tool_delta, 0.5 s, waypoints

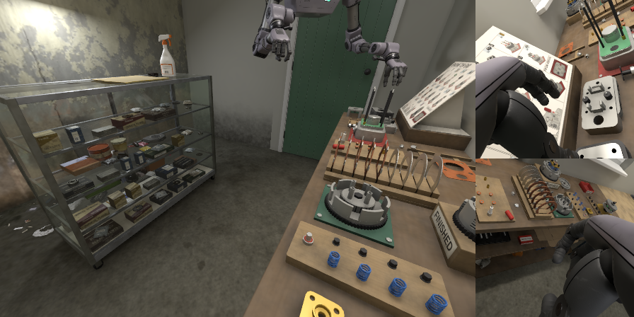R 202 24 1018, 0 100 0, 17 0 -99, 23, tips 15 20 109, 23 72 110, 5 43 74, -11 40 66, -27 38 59. L 851 132 1174, -4 98 -20, 8 20 98, 70, tips 15 -7 125, 25 -92 126, 5 -92 125, -11 -40 65, -27 -38 59. Base. Camera 1143, 0 46 89, 100 -1 0

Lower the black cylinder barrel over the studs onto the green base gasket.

R500500500500500500499t500499500i500500501m500500499r500500500l500500500 L467584610527508532507t500506499i500499499m500499500r500500500
